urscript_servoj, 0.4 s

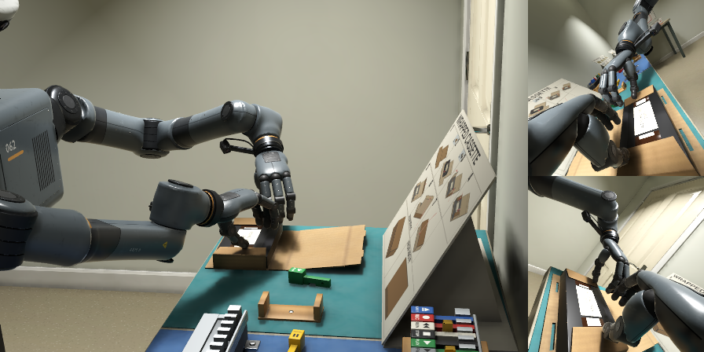R joints 68 65 -88 119 -5 -16 88, 535 32 59, 30 40 -87, 53 69 50, 41, tips 18 20 123, 26 77 124, 6 78 124, -15 78 121. L joints 32 58 -23 111 97 -62 -34, 560 133 55, 9 -27 -96, -28 92 -28, 43, tips 17 -18 123, 26 -78 125, 6 -77 124, -15 -78 121. Torso joints 566. Camera 754 -1203 560, -15 94 -30, 99 14 -5
servoj([1.1885, 1.1423, -1.5376, 2.0800, -0.0799, -0.2790, 1.5286]) # right
rq_move(147) # right
set_thumb([0.018, 0.020, 0.123]) # right
set_index([0.026, 0.077, 0.124]) # right
set_middle([0.006, 0.078, 0.124]) # right
set_ring([-0.015, 0.078, 0.121]) # right
servoj([0.5572, 1.0093, -0.4028, 1.9330, 1.6997, -1.0802, -0.5980]) # left
rq_move(142) # left
set_thumb([0.017, -0.018, 0.123]) # left
set_index([0.026, -0.078, 0.125]) # left
set_middle([0.006, -0.077, 0.124]) # left
set_ring([-0.015, -0.078, 0.121]) # left
set_torso([0.566])

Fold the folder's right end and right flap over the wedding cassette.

servoj([1.2052, 1.1310, -1.5543, 2.0900, -0.1415, -0.2942, 1.4624]) # right
rq_move(16) # right
set_thumb([0.017, -0.017, 0.119]) # right
set_index([0.029, 0.096, 0.124]) # right
set_middle([0.006, 0.097, 0.124]) # right
set_ring([-0.017, 0.097, 0.121]) # right
servoj([0.3707, 1.0409, -0.3459, 2.0593, 1.5266, -0.8123, -0.4058]) # left
rq_move(120) # left
set_thumb([0.017, -0.010, 0.124]) # left
set_index([0.027, -0.078, 0.125]) # left
set_ring([-0.016, -0.078, 0.121]) # left
set_torso([0.565])
